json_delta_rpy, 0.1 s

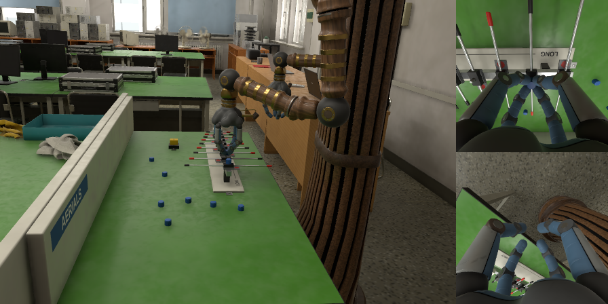R 123 -481 163, 0 0 -100, -13 99 0, 39, tips 0 -29 179, 29 0 179, 0 29 179, -29 0 179. L 366 48 128, 0 -1 -100, -79 61 0, 13, tips 0 15 177, 17 -1 177, 0 -17 177, -15 0 177. Base. Camera 339 1572 624, 1 -95 -31, -100 -3 4

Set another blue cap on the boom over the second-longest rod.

{"left": {"position": {"x": -0.1, "y": 0.1, "z": -1.0}, "grip": 0.00}}
